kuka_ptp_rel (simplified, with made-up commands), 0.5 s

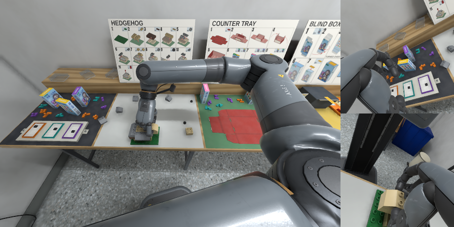R joints 81 49 -72 109 128 -81 -78, 400 -6 69, -3 -2 -100, -88 48 2, 18, tips 16 22 107, 26 69 109, 6 45 63, -14 42 56. L joints 108 137 -78 139 105 -74 29, 399 386 304, 1 -1 -100, -100 -2 -1, 22, tips 18 -20 107, 26 -73 109, 6 -44 75, -13 -40 67. Torso joints 524. Head -14 51. Camera 124 -19 493, 61 -15 -77, -24 -97 0

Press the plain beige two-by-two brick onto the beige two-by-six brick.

R: PTP_REL {A1 1.12, A2 1.83, A3 2.35, A4 0.89, A5 2.25, A6 -2.08, A7 1.03}
R: GRIP(25.2)
R: SET_thumb({thumb_x 0.8, thumb_y -3.5, thumb_z 0.0})
R: SET_index({index_x 0.1, index_y 4.3, index_z 0.0})
R: SET_middle({middle_x 0.0, middle_y -1.2, middle_z 9.6})
R: SET_ring({ring_x -0.1, ring_y -2.3, ring_z 8.8})
L: PTP_REL {A1 -0.01, A2 -0.01, A3 0.01, A4 0.07, A5 -0.03, A6 0.01, A7 0.07}
L: GRIP(22.4)
